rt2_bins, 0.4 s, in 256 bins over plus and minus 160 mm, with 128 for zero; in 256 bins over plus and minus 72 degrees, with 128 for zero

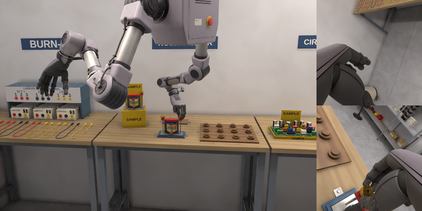R 297 -420 118, 0 0 -100, -89 46 0, 16, tips 15 30 124, 22 62 125, 5 60 125, -11 40 61, -27 38 56. L 361 395 415, -16 28 -95, -99 -2 16, 96, tips 15 12 123, 26 -105 124, 5 -106 125, -16 -106 122, -40 -102 103. Base. Camera -731 1126 686, 59 -76 -26, -79 -61 -2

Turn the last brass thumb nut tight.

0 127 128 128 128 128 107 253 128 128 128 128 128 128 128 127 128 128 129 125 128 129 126 128 128 128 128 128 128 0 128 128 128 128 128 128 128 128 128 128 128 128 128 128 128 128 128 128
